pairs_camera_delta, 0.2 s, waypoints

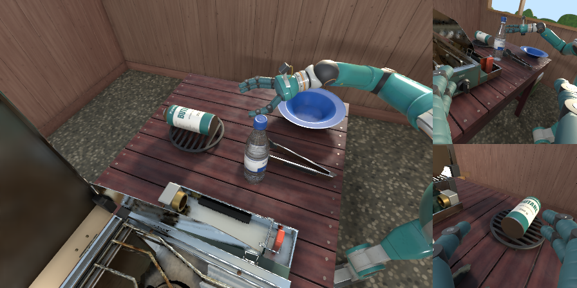R 101 -137 698, -94 31 15, -18 -82 54, 95, tips 0 -55 147, 12 57 148, -12 57 148. L 260 344 255, -23 -63 74, 94 -33 1, 126, tips 0 75 145, 12 -74 147, -12 -74 147. Camera 624, -6 -65 -76

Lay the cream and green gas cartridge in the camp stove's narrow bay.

R: position x=-37 y=+10 z=+17 rotation rx=+5.2 ry=+5.8 rz=+4.5 grip=+4 thumb thumb_x=+0 thumb_y=-7 thumb_z=-1 index index_x=+0 index_y=+4 index_z=-1 middle middle_x=+0 middle_y=+4 middle_z=-1 | L: position x=+0 y=+0 z=+0
